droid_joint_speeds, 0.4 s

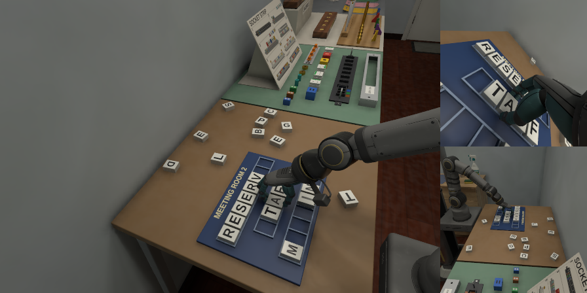R joints 9 -4 0 133 22 15 -29, 442 -30 28, 0 0 -100, 100 1 0, 34, tips 13 16 105, 18 62 105, 4 63 105. Torso joints 379. Base. Camera 360 379 556, 37 -67 -65, -90 -43 -6

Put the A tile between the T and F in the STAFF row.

[0.00, -0.01, 0.00, 0.00, -0.02, 0.01, 0.02, 0.47, -0.005, -0.067, 0.013, 0.002, 0.045, 0.008, 0.000, 0.032, 0.005, 0.001, 0.000, 0.000, 0.000]
